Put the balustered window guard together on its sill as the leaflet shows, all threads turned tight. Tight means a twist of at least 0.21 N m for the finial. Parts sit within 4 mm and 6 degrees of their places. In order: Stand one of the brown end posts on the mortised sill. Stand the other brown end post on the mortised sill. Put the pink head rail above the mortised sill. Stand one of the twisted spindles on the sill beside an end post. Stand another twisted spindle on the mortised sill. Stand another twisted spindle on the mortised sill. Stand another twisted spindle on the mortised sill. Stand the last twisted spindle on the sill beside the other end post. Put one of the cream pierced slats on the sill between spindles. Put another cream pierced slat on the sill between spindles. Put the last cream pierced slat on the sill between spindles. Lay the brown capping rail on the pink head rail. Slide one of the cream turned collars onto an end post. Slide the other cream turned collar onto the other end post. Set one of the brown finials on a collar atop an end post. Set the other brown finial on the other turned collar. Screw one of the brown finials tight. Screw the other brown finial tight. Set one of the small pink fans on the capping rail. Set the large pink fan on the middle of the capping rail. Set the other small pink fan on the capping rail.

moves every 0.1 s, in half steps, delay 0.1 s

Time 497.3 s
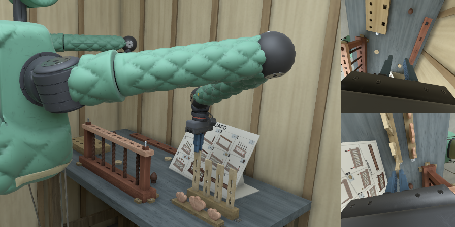C512 R535609586500600500425500434008e563506472 L447568734500600500575500567030e324516700

R435436534e493468554
R421444544e493472573
R415450548e491472581
R411456547e487474586
R414456544e487478580
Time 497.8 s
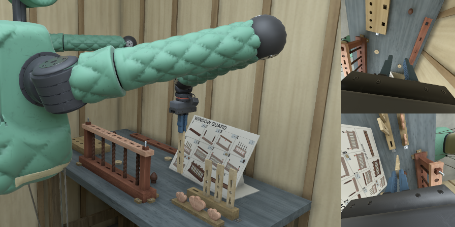C512 R516594597500600499425500434008e561496484 L447568734500600500575500567030e324516700

R414454546e483478585
R414454544e479476586
R412454545e474474588
R414456546e473478586
R416456546e468478586
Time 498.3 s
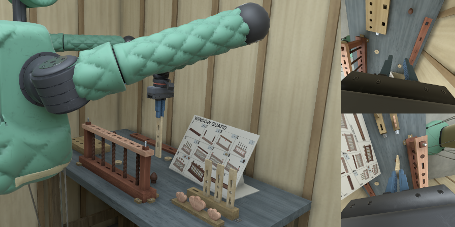C512 R492583610500600500425500434008e555487505 L447568734500600500575500567030e324516700

R416454546e464478585
R414454546e463480583
R412454545502498501500e459482583
R414454546e457484583 L499494496
R416456545e453484580
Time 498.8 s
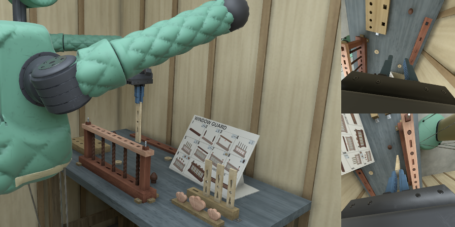C512 R469571623500600500425500434008e544478526 L447568734500600500575500567030e324516700

R414458546e448484582
R414464546e447490582
R411472547e443496585
R409480548e441502586
R406486550e436506589
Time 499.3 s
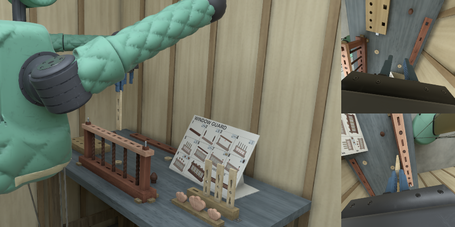C512 R445562637500600500425500433008e530472546 L447568734500600500575500567030e324516700

R409494548e433510584
R416498545
R427500538
R453508523
R482516505
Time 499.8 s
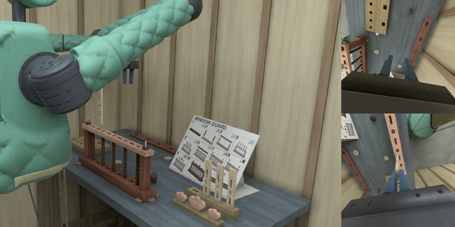C512 R423562650500600500425500433008e513471565 L447568734500600500575500567030e324516700

R497512497
hold
hold
hold
hold
